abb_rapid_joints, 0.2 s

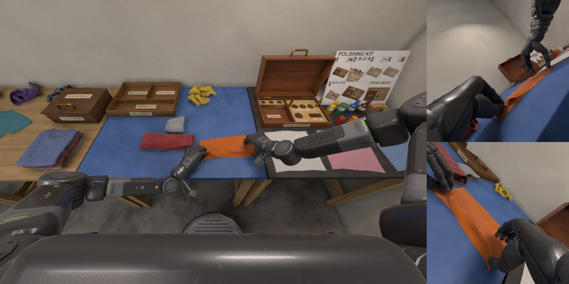R joints 96 43 -147 113 164 36 -58, 443 -180 32, 20 10 -98, 87 44 22, 47, tips 15 16 124, 21 78 126, 4 78 125, -13 78 122, -28 80 109. L joints 42 40 -101 97 -84 -50 136, 423 36 24, 65 -49 -58, -46 35 -82, 0, tips 14 -40 125, 20 -48 125, 5 -49 127, -13 -47 121, -27 -49 110. Torso joints 363. Base. Head 0 54. Camera 66 0 625, 58 0 -82, 0 -100 0
T_ROB_R: MoveAbsJ [96.3,43.4,-146.6,112.7,163.8,36.0,-58.4], vmax, fine, tool0;
T_ROB_R: g_MoveTo 47.1;
T_ROB_R: Set_thumb [14.7,15.9,124.3];
T_ROB_R: Set_index [20.7,78.2,125.7];
T_ROB_R: Set_middle [3.5,77.7,125.2];
T_ROB_R: Set_ring [-12.7,78.0,121.9];
T_ROB_R: Set_little [-27.6,80.4,109.1];
T_ROB_L: MoveAbsJ [41.6,40.0,-101.0,96.9,-84.4,-49.6,136.1], vmax, fine, tool0;
T_ROB_L: g_MoveTo 0.0;
T_ROB_L: Set_thumb [13.7,-40.2,125.1];
T_ROB_L: Set_index [19.9,-48.2,124.9];
T_ROB_L: Set_middle [4.5,-49.1,126.5];
T_ROB_L: Set_ring [-12.7,-47.1,121.4];
T_ROB_L: Set_little [-27.2,-48.5,109.6];
Set_torso [363.0];
Set_base [0.0,0.0,0.0];
Set_head [0.0,54.5];

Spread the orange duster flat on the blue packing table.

T_ROB_R: MoveAbsJ [98.3,43.3,-147.3,110.5,162.3,27.9,-59.9], vmax, fine, tool0;
T_ROB_R: g_MoveTo 48.0;
T_ROB_R: Set_thumb [14.8,15.2,124.3];
T_ROB_R: Set_index [20.7,78.7,125.7];
T_ROB_R: Set_middle [3.6,78.1,125.2];
T_ROB_R: Set_ring [-12.7,78.5,121.9];
T_ROB_R: Set_little [-27.5,80.8,109.0];
T_ROB_L: Set_thumb [16.9,-63.6,115.7];
T_ROB_L: Set_index [19.4,-35.5,119.4];
T_ROB_L: Set_middle [4.4,-40.4,122.3];
T_ROB_L: Set_little [-27.1,-48.5,109.6];
